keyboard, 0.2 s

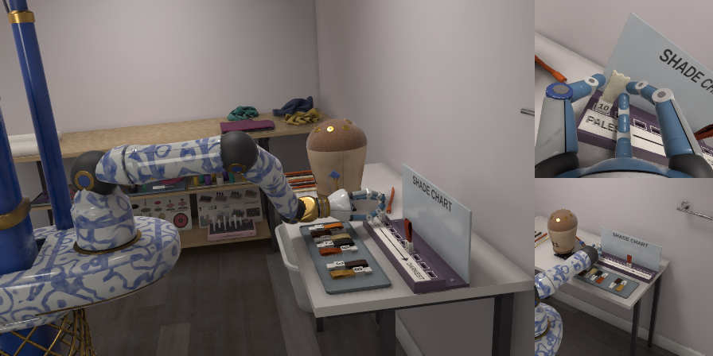R 275 492 1323, 99 2 13, 13 1 -99, 25, tips 0 -38 147, 10 6 147, -10 6 147. Camera 578, -2 29 96, 100 8 0

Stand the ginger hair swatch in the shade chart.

> a8 s2 j1
